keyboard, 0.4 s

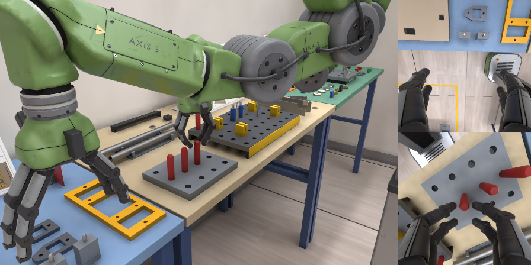R -17 374 857, 0 100 0, -93 0 -36, 28, tips 18 -22 147, 18 22 146, -18 22 147, -18 -22 147. L -178 269 364, 0 100 0, 63 0 78, 126, tips 18 74 147, 18 -74 147, -18 -74 147, -18 74 147. Base. Camera 1322, 0 38 93, 100 1 0

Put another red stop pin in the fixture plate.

R> f2 s1 x5 thumb 0 5 0 index 0 -4 0 middle 0 -5 0 ring 0 4 1
